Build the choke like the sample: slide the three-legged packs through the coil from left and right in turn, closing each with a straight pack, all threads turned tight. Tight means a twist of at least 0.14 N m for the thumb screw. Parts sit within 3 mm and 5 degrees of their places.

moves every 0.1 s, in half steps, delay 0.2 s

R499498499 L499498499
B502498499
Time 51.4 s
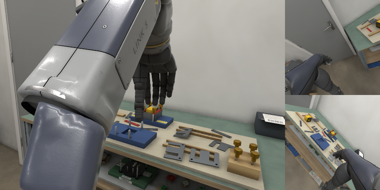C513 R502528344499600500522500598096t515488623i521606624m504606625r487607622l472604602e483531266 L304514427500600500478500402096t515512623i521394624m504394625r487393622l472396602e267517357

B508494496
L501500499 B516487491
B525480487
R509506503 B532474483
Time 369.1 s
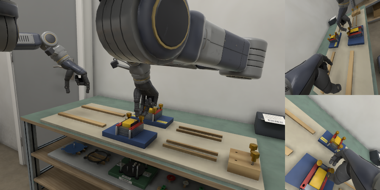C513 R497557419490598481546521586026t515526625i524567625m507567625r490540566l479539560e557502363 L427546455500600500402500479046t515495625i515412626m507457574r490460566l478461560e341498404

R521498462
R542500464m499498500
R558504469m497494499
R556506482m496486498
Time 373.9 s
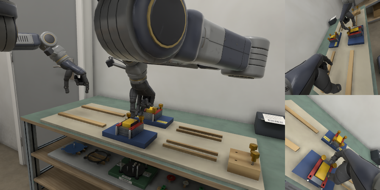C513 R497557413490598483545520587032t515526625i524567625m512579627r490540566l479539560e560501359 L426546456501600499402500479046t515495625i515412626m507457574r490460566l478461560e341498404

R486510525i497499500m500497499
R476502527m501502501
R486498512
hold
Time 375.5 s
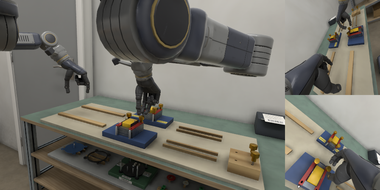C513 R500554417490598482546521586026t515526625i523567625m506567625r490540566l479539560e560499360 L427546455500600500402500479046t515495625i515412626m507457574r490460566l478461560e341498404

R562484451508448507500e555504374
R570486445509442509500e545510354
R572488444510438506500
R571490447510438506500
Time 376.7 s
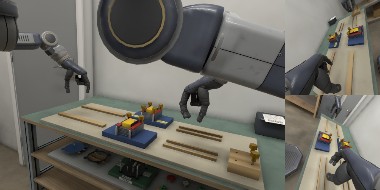C513 R542547387495600492432502573030t515524625i523569625m506569625r490540566l479539560e569510298 L427546455500600500402500479046t515495625i515412626m507457574r490460566l478461560e341498404

R570502445505436497500
R570502445504436498500e510478519
R570504447504436498500e515452519
R565506452503440496500e516436521
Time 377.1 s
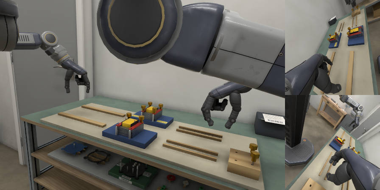C513 R558547375497600497406498534030t515524625i523569625m506569625r490540566l479539560e569508299 L428545455500600500402500479046t515495625i515412626m507457574r490460566l478461560e341498404

R555506459503450496500e512438519
R538504469501464497500e508446516
R524504481501476497500e505468513
R512502489502488499500e503486510
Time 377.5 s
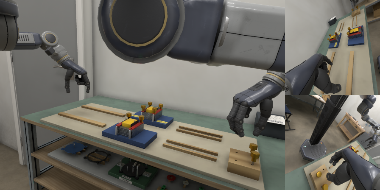C513 R573549365499600499400499491030t515524625i523569625m506569625r490540566l479539560e572497302 L428545455500600500402500479046t515495625i515412626m507457574r490460566l478461560e341498404

R503500494500496500500
hold
hold
hold
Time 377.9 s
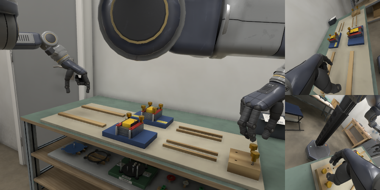C513 R576549362499600500402499479030t515524625i523569625m506569625r490540566l479539560e572492303 L428545455500600500402500479046t515495625i515412626m507457574r490460566l478461560e341498404

hold
hold
R497498499
hold
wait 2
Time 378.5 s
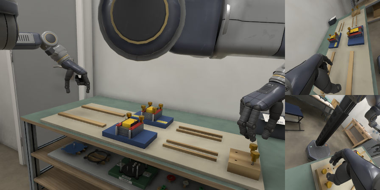C513 R576549362500600500402500479030t515524625i523569625m506569625r490540566l479539560e572492303 L428546455500600500402500479046t515495625i515412626m507457574r490460566l478461560e341498404

R500506500
R500514500501500502500
R501526497500500504500e503500510
R503536496500500504500e503502510
R504538498500500504500e501516511
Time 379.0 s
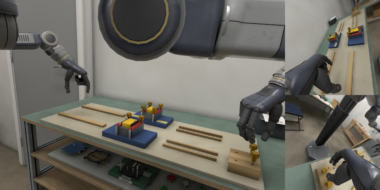C513 R576552362498600500402498479030t515524625i523569625m506569625r490540566l479539560e572493303 L428545455500600500402500479046t515495625i515412626m507457574r490460566l478461560e341498404

R502536499
R499528498
R497518499
R499506498
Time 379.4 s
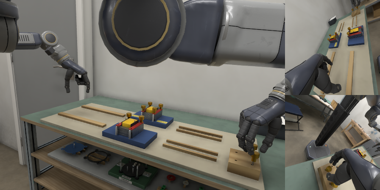C513 R577560362496600500402496479030t515524625i523569625m506569625r490540566l479539560e573496305 L428545455500600500402500479046t515495625i515412626m507457574r490460566l478461560e341499404

R499502498
hold
Rt500506500i500497500m500495500
Ri500496500
Rt500506500i500496500m500495500
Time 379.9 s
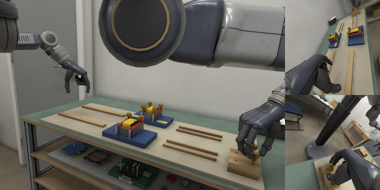C513 R577562362496600500402496479030t515524625i523569625m506569625r490540566l479539560e573497305 L428546455500600500402500479046t515495625i515412626m507457574r490460566l478461560e341499404

Rt500505500i500496500m500495500
Rt500505500i500496500m500495500
Rt500505500i500496500m500494500
Rt500500499i500496500m500499499
